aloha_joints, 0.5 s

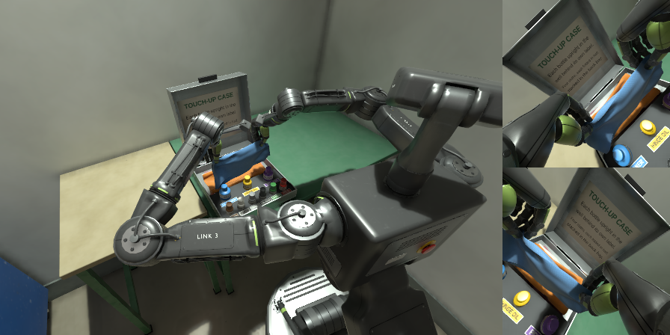R joints 101 0 -81 90 67 -85 69, 457 146 970, 0 1 -100, 93 36 0, 0, tips 16 42 122, 21 57 125, 4 57 125, -12 54 122, -28 55 109. L joints 91 80 -67 124 80 -82 42, 420 320 970, 0 -2 -100, -100 4 0, 0, tips 15 -44 123, 21 -57 126, 4 -55 125, -13 -51 121, -28 -52 109. Torso joints 295. Base. Camera -196 409 1497, 69 -24 -68, -33 -94 -1
[1.592, 1.393, -1.170, 2.168, 1.391, -1.425, 0.741, 0.00, 0.015, -0.044, 0.123, 0.021, -0.057, 0.126, 0.004, -0.055, 0.125, -0.013, -0.051, 0.121, -0.028, -0.052, 0.109, 1.766, -0.002, -1.418, 1.564, 1.161, -1.481, 1.207, 0.00, 0.016, 0.042, 0.122, 0.021, 0.057, 0.125, 0.004, 0.057, 0.125, -0.012, 0.054, 0.122, -0.028, 0.055, 0.109, 0.295, 0.000, 0.000, 0.000]

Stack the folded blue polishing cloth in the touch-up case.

[1.532, 1.394, -1.202, 2.165, 1.341, -1.370, 0.744, 0.00, 0.017, -0.049, 0.121, 0.020, -0.050, 0.123, 0.004, -0.054, 0.124, -0.013, -0.052, 0.121, -0.028, -0.052, 0.109, 1.710, 0.000, -1.451, 1.574, 1.128, -1.457, 1.222, 0.00, 0.016, 0.047, 0.121, 0.021, 0.052, 0.123, 0.004, 0.056, 0.123, -0.012, 0.053, 0.122, -0.028, 0.056, 0.109, 0.295, 0.000, 0.000, 0.000]
